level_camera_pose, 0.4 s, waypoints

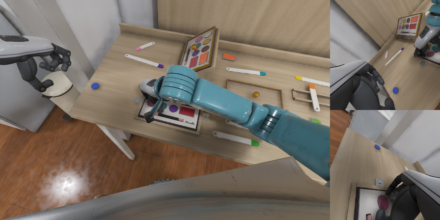R -46 461 280, 0 100 0, -61 0 80, 23, tips 16 19 106, 17 71 107, 6 45 65. L -267 303 259, 0 100 0, -40 0 -92, 21, tips 17 -22 106, 17 -72 108, 6 -43 74. Base. Camera 466, 0 88 48, 100 0 0
R488615320500600500439500580023t500500500i500500500m500500500 L433576315500600500460500408021t500500500i500500500m500500500 B500500500

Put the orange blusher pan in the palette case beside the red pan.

R492604322500600500440500580007t501512500i501490500m500499509 Li500500499
